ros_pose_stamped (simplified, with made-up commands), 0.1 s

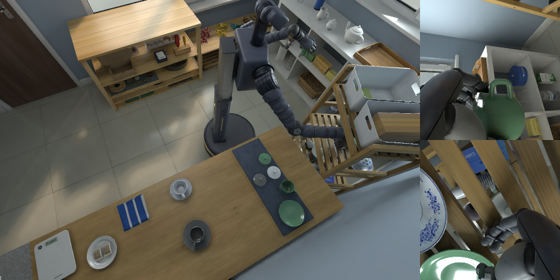R 666 -482 -14, 83 12 -55, -54 -8 -84, 23, tips 15 28 124, 24 67 126, 6 65 124, -10 41 64, -22 39 59. L 545 233 183, 51 34 -79, -64 76 -9, 65, tips 15 -7 124, 21 -85 126, 4 -88 125, -12 -86 122, -27 -89 109. Base. Camera -334 -952 1201, 6 45 -89, 99 -12 1
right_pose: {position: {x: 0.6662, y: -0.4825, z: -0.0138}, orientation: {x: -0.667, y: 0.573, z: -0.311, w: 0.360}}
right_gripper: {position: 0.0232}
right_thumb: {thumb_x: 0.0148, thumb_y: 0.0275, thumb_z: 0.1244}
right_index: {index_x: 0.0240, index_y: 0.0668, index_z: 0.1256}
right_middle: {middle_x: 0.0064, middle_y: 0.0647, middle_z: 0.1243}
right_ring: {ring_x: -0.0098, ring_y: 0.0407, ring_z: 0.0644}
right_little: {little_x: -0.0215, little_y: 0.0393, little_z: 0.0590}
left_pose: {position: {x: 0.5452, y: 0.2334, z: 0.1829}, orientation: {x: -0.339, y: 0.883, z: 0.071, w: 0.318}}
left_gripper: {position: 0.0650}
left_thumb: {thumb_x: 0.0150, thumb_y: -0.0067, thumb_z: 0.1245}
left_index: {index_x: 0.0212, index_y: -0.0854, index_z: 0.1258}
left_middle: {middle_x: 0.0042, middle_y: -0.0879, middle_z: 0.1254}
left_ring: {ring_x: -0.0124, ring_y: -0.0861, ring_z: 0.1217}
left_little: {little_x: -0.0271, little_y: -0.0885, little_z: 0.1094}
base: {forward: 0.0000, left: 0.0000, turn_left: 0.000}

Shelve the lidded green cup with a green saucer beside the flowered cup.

right_pose: {position: {x: 0.6554, y: -0.4827, z: -0.0099}, orientation: {x: -0.640, y: 0.546, z: -0.350, w: 0.411}}
right_gripper: {position: 0.0239}
right_thumb: {thumb_x: 0.0148, thumb_y: 0.0279, thumb_z: 0.1239}
right_index: {index_x: 0.0240, index_y: 0.0672, index_z: 0.1252}
right_middle: {middle_x: 0.0064, middle_y: 0.0671, middle_z: 0.1248}
right_ring: {ring_x: -0.0098, ring_y: 0.0406, ring_z: 0.0658}
right_little: {little_x: -0.0212, little_y: 0.0393, little_z: 0.0587}
left_pose: {position: {x: 0.5448, y: 0.2327, z: 0.1839}, orientation: {x: -0.338, y: 0.881, z: 0.073, w: 0.322}}
left_gripper: {position: 0.0501}
left_thumb: {thumb_x: 0.0146, thumb_y: -0.0277, thumb_z: 0.1225}
left_index: {index_x: 0.0206, index_y: -0.0739, index_z: 0.1253}
left_middle: {middle_x: 0.0044, middle_y: -0.0820, middle_z: 0.1247}
left_ring: {ring_x: -0.0119, ring_y: -0.0825, ring_z: 0.1216}
left_little: {little_x: -0.0272, little_y: -0.0896, little_z: 0.1094}
